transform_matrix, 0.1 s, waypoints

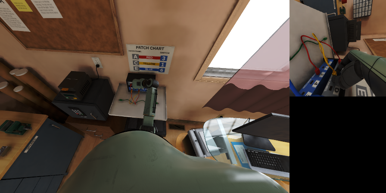R 733 -128 142, 69 -21 -69, 28 96 -1, 1, tips 24 42 148, 23 69 151, 8 54 75, -14 51 67. Head -15 54. Camera 96 -18 826, 57 -16 -81, -26 -96 0
matrix: -0.665 0.277 0.694 0.733 0.186 0.961 -0.206 -0.128 -0.724 -0.007 -0.690 0.142; gripper: 0.001; thumb: 0.024 0.042 0.148; index: 0.023 0.069 0.151; middle: 0.008 0.054 0.075; ring: -0.014 0.051 0.067
head: -0.266 0.939

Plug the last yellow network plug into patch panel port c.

matrix: -0.660 0.283 0.696 0.736 0.188 0.959 -0.212 -0.128 -0.727 -0.009 -0.686 0.140; gripper: 0.000; thumb: 0.021 0.061 0.142; index: 0.025 0.050 0.143; middle: 0.008 0.054 0.076; ring: -0.013 0.051 0.068
head: -0.256 0.938
